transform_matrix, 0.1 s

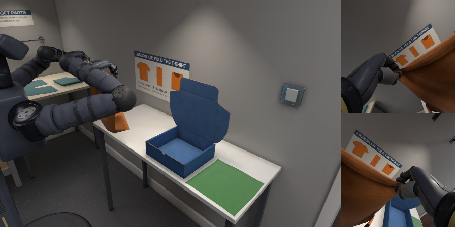R 466 -119 1213, 57 -1 -82, 82 -1 57, 0, tips 16 46 121, 21 59 125, 4 58 124, -12 54 122, -28 56 109. L 470 117 1213, 56 -1 -83, -82 2 -56, 0, tips 17 -47 121, 16 -61 126, 4 -54 124, -12 -53 122, -28 -54 109. Base. Camera -116 -1074 1549, 65 62 -44, 69 -72 1
right matrix: 0.017 0.823 0.568 0.466 1.000 -0.013 -0.011 -0.119 -0.002 0.568 -0.823 1.213; gripper: 0.000; thumb: 0.016 0.046 0.121; index: 0.021 0.059 0.125; middle: 0.004 0.058 0.124; ring: -0.012 0.054 0.122; little: -0.028 0.056 0.109
left matrix: -0.017 -0.825 0.565 0.470 -1.000 0.017 -0.006 0.117 -0.005 -0.565 -0.825 1.213; gripper: 0.000; thumb: 0.017 -0.047 0.121; index: 0.016 -0.061 0.126; middle: 0.004 -0.054 0.124; ring: -0.012 -0.053 0.122; little: -0.028 -0.054 0.109
base: 0.000 0.000 0.000

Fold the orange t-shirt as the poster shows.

right thumb: 0.019 0.069 0.108; index: 0.020 0.041 0.118; middle: 0.005 0.050 0.121; little: -0.028 0.056 0.110
left matrix: -0.017 -0.825 0.565 0.470 -1.000 0.016 -0.005 0.117 -0.005 -0.565 -0.825 1.213; thumb: 0.020 -0.070 0.108; index: 0.019 -0.039 0.117; middle: 0.004 -0.049 0.121
